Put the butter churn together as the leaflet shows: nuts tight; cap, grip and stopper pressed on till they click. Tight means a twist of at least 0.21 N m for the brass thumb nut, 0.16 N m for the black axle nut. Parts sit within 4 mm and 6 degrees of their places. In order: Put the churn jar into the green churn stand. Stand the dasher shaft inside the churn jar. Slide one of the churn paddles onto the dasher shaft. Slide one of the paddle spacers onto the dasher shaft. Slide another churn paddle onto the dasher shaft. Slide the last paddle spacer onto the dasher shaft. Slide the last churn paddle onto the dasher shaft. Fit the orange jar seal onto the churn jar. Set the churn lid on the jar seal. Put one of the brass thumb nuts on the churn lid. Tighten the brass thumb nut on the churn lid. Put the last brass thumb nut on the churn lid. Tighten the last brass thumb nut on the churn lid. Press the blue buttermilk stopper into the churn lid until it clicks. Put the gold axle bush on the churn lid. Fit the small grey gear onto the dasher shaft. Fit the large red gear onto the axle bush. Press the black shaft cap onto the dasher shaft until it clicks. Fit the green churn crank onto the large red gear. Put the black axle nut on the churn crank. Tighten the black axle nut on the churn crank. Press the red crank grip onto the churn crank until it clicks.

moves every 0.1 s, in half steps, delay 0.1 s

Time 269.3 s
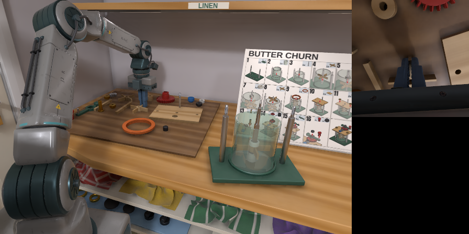C524 R463595482500600500589500454004e427510406

R500478500
R500468500
R500468500
R500478500
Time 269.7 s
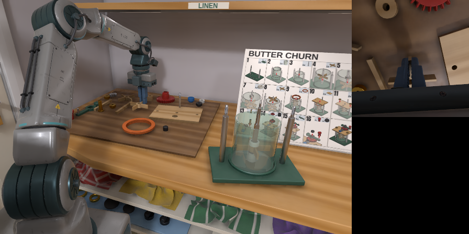C524 R463589482500600500589500454004e427509404

hold
hold
R500500500
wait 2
R509496473500498500500
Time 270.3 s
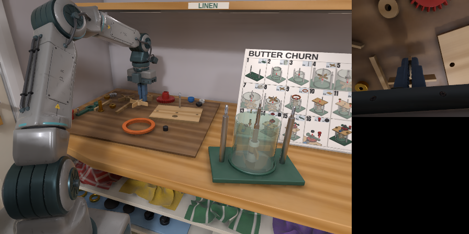C524 R463589482500600500589500454004e427509404

R521490444500494500500
R532484414500492500500
R541484400500490500500
R547482393500490500500
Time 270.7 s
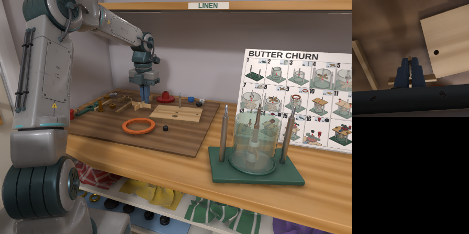C524 R470586464500600501591501459004e429500392

R552478393500490500500
R554474398498490499500
R558470401498488499500
R564464407498488499500
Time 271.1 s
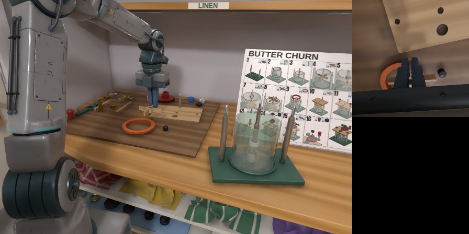C524 R480581445500600501594500466004e434493376

R570458414498490499500
R574452423497490501500
R577446431498490499500
R581442438500490500500
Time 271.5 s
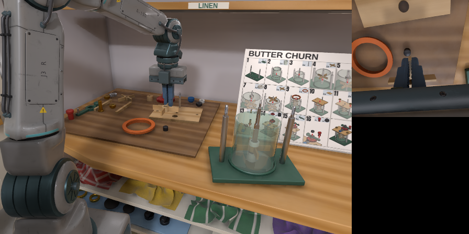C524 R495572429500600501596500473004e437490366

R585440446500490500500
R588438451498490499500
R587438453498488499500
R588442449498488499500
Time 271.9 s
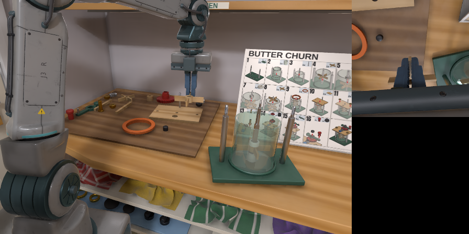C524 R515557417500600500598500482004e442491367

R588446445500490500500e532512530
R588454438500490500500
R586464431500490500500
R580480423498490499500
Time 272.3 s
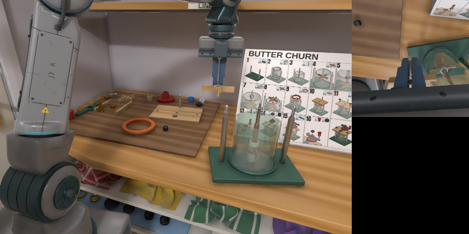C524 R531549406500600501599500489004e450493372

R571492424500490500500
R552500437501492498500
R536504453
R518504477498498499500
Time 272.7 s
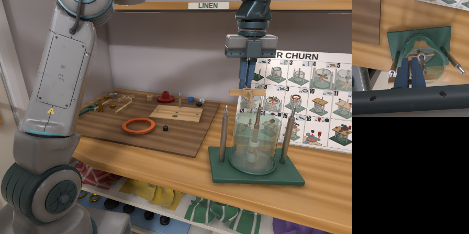C524 R543549393500600501600500494004e457495372

hold
hold
hold
hold
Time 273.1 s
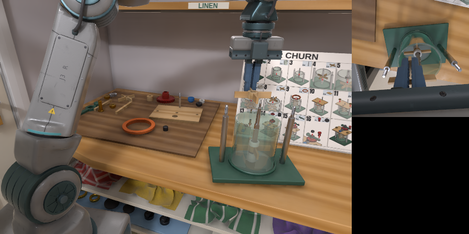C524 R544549392500600500600500494004e458496373

hold
hold
R497500501
hold
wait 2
